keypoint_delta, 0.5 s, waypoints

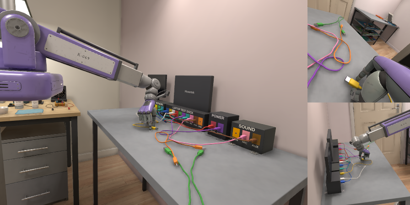R 1 234 787, 21 98 -5, -45 5 -89, 7, tips 15 29 122, 16 66 123, 6 36 87, -9 31 78, -19 32 70. Base. Camera 248, 1 14 99, 100 -5 0

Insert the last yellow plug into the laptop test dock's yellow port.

R500502500497500495503500507t500505500i500496499m500500500r500500500l501500500
